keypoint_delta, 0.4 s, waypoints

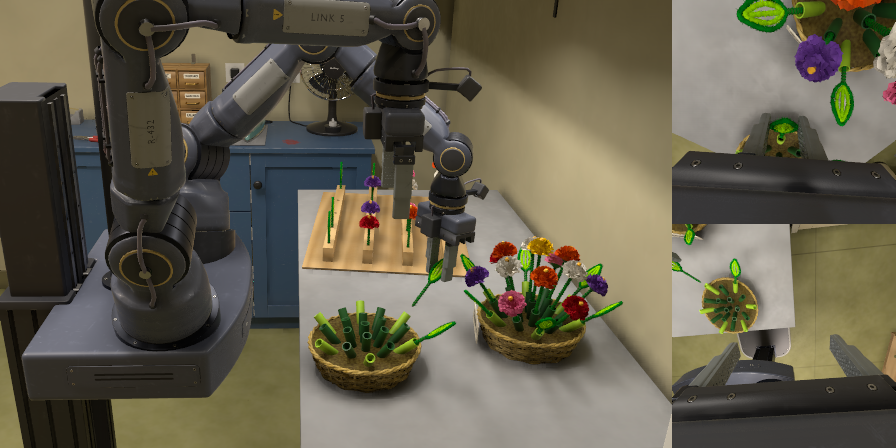R 85 308 869, 0 100 0, 5 0 -100, 110. L 205 562 1158, -4 100 -3, 55 0 -84, 32. Base. Camera 1512, 1 38 93, 100 -2 0

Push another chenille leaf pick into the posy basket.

R500500500 L490513492479500526514500472 B500500500
